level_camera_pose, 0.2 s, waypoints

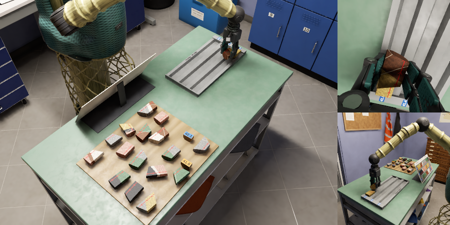R 328 1129 1370, -1 100 0, -75 -1 66, 47. Base. Camera 1210, 0 77 64, 100 0 0
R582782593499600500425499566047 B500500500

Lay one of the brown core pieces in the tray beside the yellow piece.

R582790593500600500425500566039 B500500501
